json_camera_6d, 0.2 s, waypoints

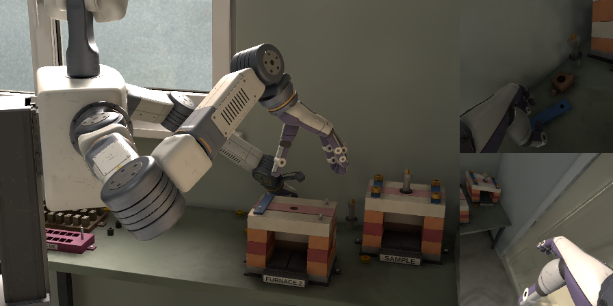R 142 28 1270, -1 95 30, 96 -7 26, 96, tips 15 -12 123, 21 106 124, 4 106 125, -13 107 122, -28 104 102. L 193 211 2196, 11 97 23, -47 25 -85, 20, tips 17 -22 106, 17 -70 107, 6 -44 73, -10 -40 65, -22 -39 59. Base. Camera 896, 0 -95 -30
{"right": {"position": [0.142, 0.028, 1.270], "rotation": [-0.267, -0.290, 0.919, 0.964, -0.074, 0.257], "gripper": 0.096, "thumb": [0.015, -0.012, 0.123], "index": [0.021, 0.106, 0.124], "middle": [0.004, 0.106, 0.125], "ring": [-0.013, 0.107, 0.122], "little": [-0.028, 0.104, 0.102]}, "left": {"position": [0.193, 0.211, 2.196], "rotation": [0.877, 0.009, -0.481, -0.467, 0.254, -0.847], "gripper": 0.020, "thumb": [0.017, -0.022, 0.106], "index": [0.017, -0.070, 0.107], "middle": [0.006, -0.044, 0.073], "ring": [-0.010, -0.040, 0.065], "little": [-0.022, -0.039, 0.059]}, "base": [0.000, 0.000, 0.000]}

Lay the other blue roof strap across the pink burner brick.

{"right": {"position": [0.141, 0.027, 1.270], "rotation": [-0.267, -0.290, 0.919, 0.964, -0.075, 0.257], "gripper": 0.096, "thumb": [0.015, -0.012, 0.123], "index": [0.021, 0.106, 0.124], "middle": [0.004, 0.106, 0.125], "ring": [-0.013, 0.107, 0.122], "little": [-0.028, 0.104, 0.102]}, "left": {"position": [0.194, 0.218, 2.199], "rotation": [0.881, 0.011, -0.474, -0.460, 0.260, -0.849], "gripper": 0.022, "thumb": [0.016, -0.021, 0.107], "index": [0.016, -0.072, 0.108], "middle": [0.006, -0.044, 0.074], "ring": [-0.010, -0.041, 0.066], "little": [-0.022, -0.039, 0.060]}, "base": [0.000, 0.000, 0.000]}
